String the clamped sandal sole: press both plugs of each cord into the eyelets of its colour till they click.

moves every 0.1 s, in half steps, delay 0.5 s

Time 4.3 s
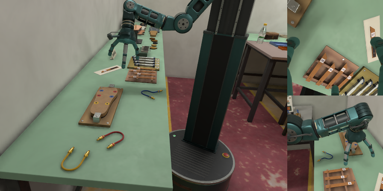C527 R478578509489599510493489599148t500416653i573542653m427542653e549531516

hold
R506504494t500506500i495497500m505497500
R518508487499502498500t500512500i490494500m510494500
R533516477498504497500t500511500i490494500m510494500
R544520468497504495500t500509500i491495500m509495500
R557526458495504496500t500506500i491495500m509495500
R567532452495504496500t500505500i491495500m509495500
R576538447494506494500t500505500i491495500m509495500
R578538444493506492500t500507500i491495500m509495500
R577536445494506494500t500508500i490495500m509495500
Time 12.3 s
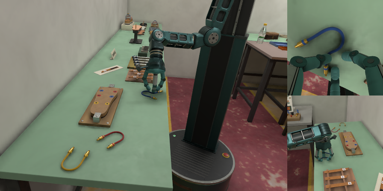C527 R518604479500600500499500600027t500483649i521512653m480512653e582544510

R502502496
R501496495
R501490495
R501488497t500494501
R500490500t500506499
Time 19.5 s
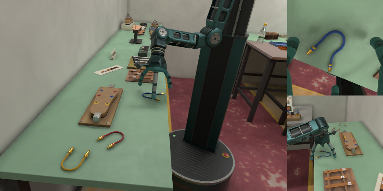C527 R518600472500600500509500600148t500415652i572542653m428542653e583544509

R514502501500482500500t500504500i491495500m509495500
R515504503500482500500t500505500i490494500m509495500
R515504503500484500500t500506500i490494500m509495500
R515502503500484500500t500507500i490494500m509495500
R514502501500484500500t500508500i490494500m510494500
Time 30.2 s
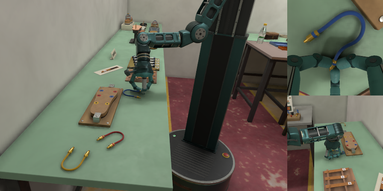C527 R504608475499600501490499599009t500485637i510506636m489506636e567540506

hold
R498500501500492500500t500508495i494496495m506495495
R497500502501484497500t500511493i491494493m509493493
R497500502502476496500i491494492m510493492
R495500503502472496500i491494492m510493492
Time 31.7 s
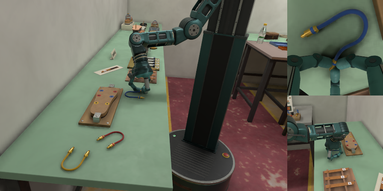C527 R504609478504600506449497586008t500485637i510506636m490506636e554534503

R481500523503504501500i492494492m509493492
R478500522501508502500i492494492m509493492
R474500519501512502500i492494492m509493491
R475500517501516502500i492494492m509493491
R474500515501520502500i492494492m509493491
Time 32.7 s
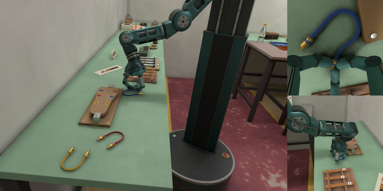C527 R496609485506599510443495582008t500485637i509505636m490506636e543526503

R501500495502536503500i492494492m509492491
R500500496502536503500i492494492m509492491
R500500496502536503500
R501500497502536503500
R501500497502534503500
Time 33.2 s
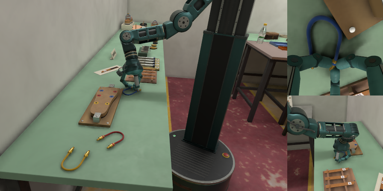C527 R493609486505599509468493594008t500485637i509505636m490506636e546529506

R499500498502532503500
R498500497502528503500
R499502498502522503500
R500500500501512502500
R500500500
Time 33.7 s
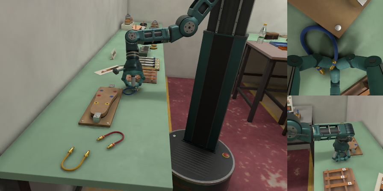C527 R493608485506599509497491600008t500485637i509505635m490506636e552532506

hold
hold
hold
R508494498498498504500
R517486493494494506500i492495493m509495493
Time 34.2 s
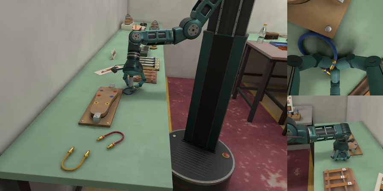C527 R493608485505599510515490598008t500485637i509505635m490506635e557535506

R527478487492490509500
R530470480492488509500t500510495i493496494m508495494
R533466477492486509500
R532466475490486510500
R533470477490488510500m507496494
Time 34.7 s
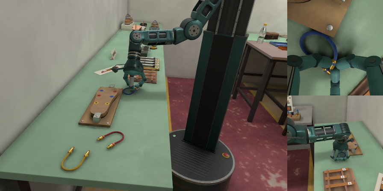C527 R494608484504600509514491599008t500485637i509505635m490506635e558536506

R533474477489488509500t500509494
R528482480491488508500
R522490485492490507500
R512496493496494505500
hold
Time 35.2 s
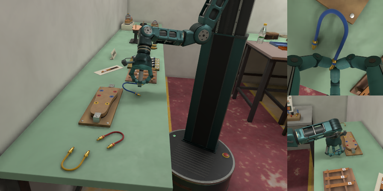C527 R502600478494600500503500600008t500485637i509505636m490506636e570541508

hold
hold
hold
hold
hold
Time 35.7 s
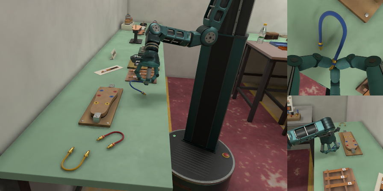C527 R507596474488599493495506600008t500485637i509505636m490506636e578543509

R501510502502500496500
R500520504505500493500
R500530509506500490500
R500534512504500491500
R497536515504500491500
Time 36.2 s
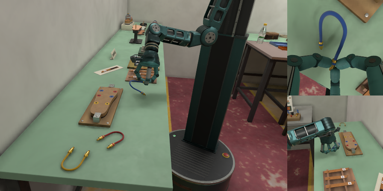C527 R507596474488599493495506600008t500485637i509505636m490506636e578543509

R497534515504500491500
R498528513505500493500
R497518511504500495500
R499510505502500496500
hold
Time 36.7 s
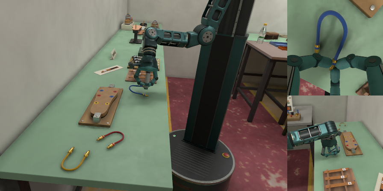C527 R507604477496600497495503600008t500485637i509505636m490506636e574542508

hold
R500498500
Rt500507497i495497496m505497496
Rt500502499i498499499m502499499
Rt500499500i501500500m499500500
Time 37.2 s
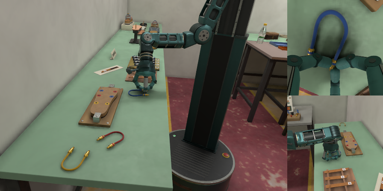C527 R507608479501600500495500600008t500485637i509505636m490506636e570541508

Ri501501500m499501500
Rt500499500i502501500m498501500
Rt500498500i502501500m497501500
Rt500496499i506503500m495503500
hold
Rt500499499
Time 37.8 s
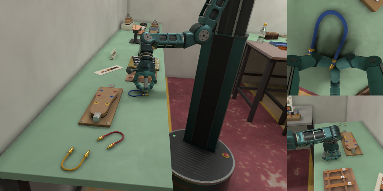C527 R507608479500600500495500600011t500483637i510506636m489506636e570541508

Rt500501500
hold
hold
hold
R500496500
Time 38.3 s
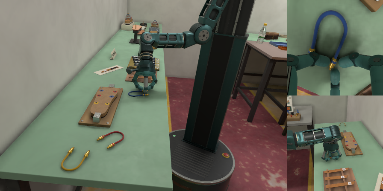C527 R507608479500600500495500600021t500479637i515509636m485509636e570541508

R500490500
R500482500
R500472500
R500460500
R501456502
R501470502
hold
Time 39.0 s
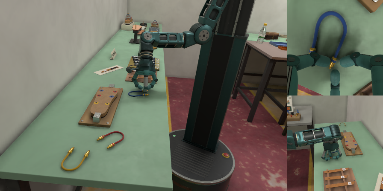C527 R507607479500600500495500600021t500481637i516509636m484509636e570541508

hold
R499500498
R499498498
R500486500
R499472503501498502500
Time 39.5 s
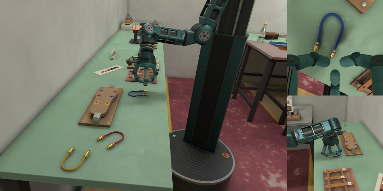C527 R507598480500600500495500600021t500481637i516509636m484509636e571541508

R497464511500494507500
R496466521498486513500
R495472531498480517500
R491480537500476521500
R490488543500474523500
R490492543501474525500
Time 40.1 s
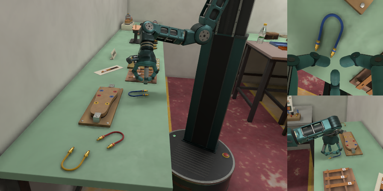C527 R507595480500600500495500600021t500481637i516509636m484509636e571541508

R490494543501474525500
R488496544501474525500
R487498546501474525500
R487498546501474527500
R487498546503474526500
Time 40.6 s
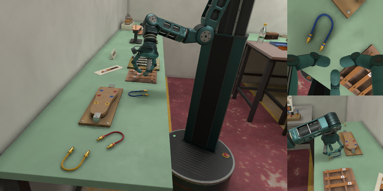C527 R504589489481598497475499597021t500481637i516509636m484509636e576542512

R487498546503474526500
R486498545502472524500
R488498544504472523500
R488496544504474523500
R489498541505476520500
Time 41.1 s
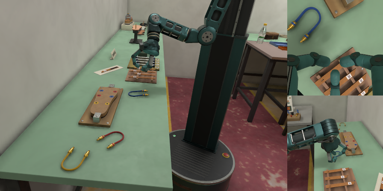C527 R501587499462592491456491589021t500481637i516509636m484509636e580543514

R490498535504478516500
R491498528502482512500
R494498522501486511500
R496498514502490508500
R500500507
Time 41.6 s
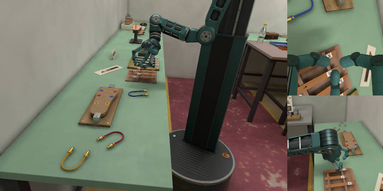C527 R497587511446582481439477575021t500481637i516509636m484509636e580543517

hold
R500500500
hold
hold
B505500503
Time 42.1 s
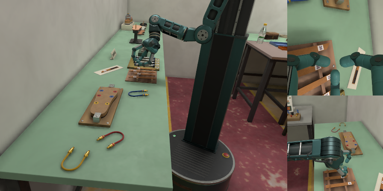C527 R495586518440576474431468565021t500481637i516509636m484509636e578543519

B514500509
B524500516
B534501522
R498502492 B543501527
B551501531
B558502535
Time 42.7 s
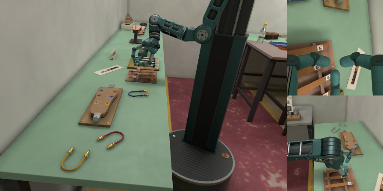C527 R495586517440576474431467564021t500481637i516509636m484509636e578543519

B563502540
B567503541
B570503542
R501500497500498500500 B571503543
B570503542
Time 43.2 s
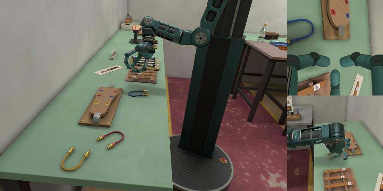C527 R486586488443576468425467558021t500481637i516509636m484509636e570543500

B568503542
R501498502 B565503540
B560502536
B553502532
B546502528
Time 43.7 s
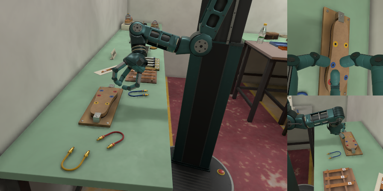C527 R479586436449576459416468544021t500481637i516509636m484509636e560543463

B538501523
B529501516
R501498506 B519501511
B509500505
hold
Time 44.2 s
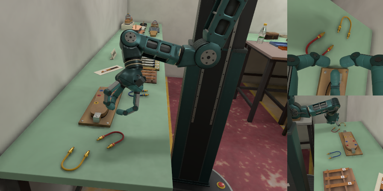C527 R480586387456576452411467531021t500481637i516509636m484509636e556543422

hold
R499500503
hold
hold
hold
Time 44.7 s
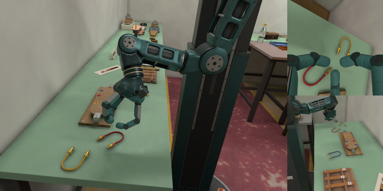C527 R481586375457576451410467528021t500481637i516509636m484509636e556543412

hold
hold
R499512503501504502500
R498526501503506501500
R500538500505504497500
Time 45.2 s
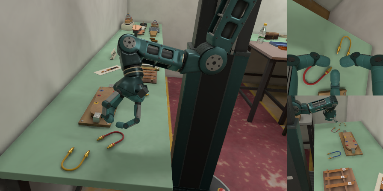C527 R481586376457576451410467528021t500481637i516509636m484509636e556542412

R499544503508500493500
R499546505510498490500
R501542506512498489500
R501530506510498490500
R502520503507498492500
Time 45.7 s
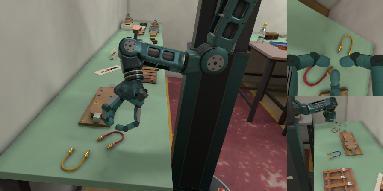C527 R481590376456576453411467530021t500481637i516509636m484509636e556543412

R501510502
hold
R500500500
hold
R499502498
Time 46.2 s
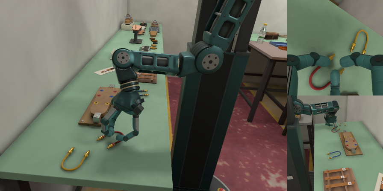C527 R481600378464584459407473526021t500481637i516509636m484509636e552542411

R498508497
R495518496
R495524496
R498526497
R499522498501502502500
R500516500
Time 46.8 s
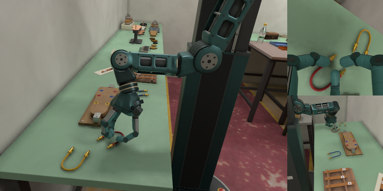C527 R481601377465584459407473526021t500481637i516509636m484509636e551541411

R500508500
Rm499500501
hold
hold
Rt500505500i496498500m504498500
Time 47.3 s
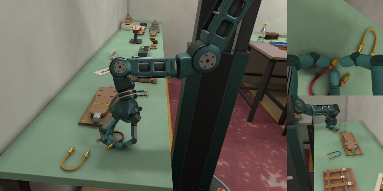C527 R480607377464584460408473526021t500481637i516509636m484509636e549541411

hold
Rt500505500i496498500
Rt500504500i496498500m504498500
Rt500504500i496498500m504498500
Rt500499500i496498500m499500500
R502504499499500498500i496498500
Ri498499500
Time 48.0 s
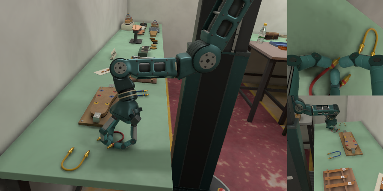C527 R480607377464584460408473526014t500485636i513508636m487508636e549541411

Rt500503498i498499498m504498498
Rt500505498i496498497m506497497
hold
Ri498499499
hold
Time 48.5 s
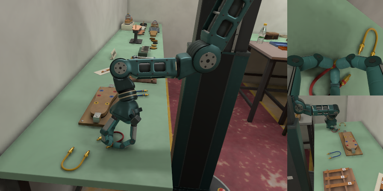C527 R480607377464584460408472526010t500486637i509505636m487507636e549541411

Ri501500501
Rt500505497
hold
hold
R502492499t500505496i499499501m506496496
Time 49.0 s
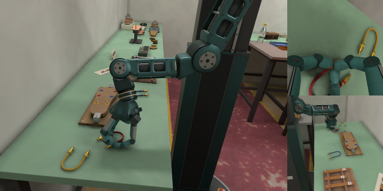C527 R480607377464584460408473526006t500487637i506504634m488507636e549541411

R502482499m507495495
R499472498i499500500m506496495
R500470500t500504498i498499498m505497497
R500480500
hold
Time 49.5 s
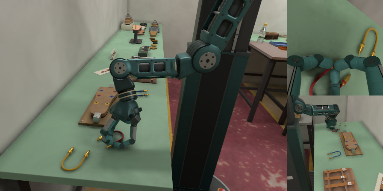C527 R480607377464585460407473526006t500488637i507504634m488507637e549541411

hold
hold
R500486500i497498499
R501470502501500502500
R499464510503498510500m506497496
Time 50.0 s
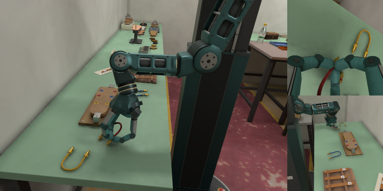C527 R480602377464584460407473527006t500488636i507504635m488507637e550541411

R496468516505494518500
R494472526509490525500
R493474532511486528500
R493476536516484528500
R492478539519482526500
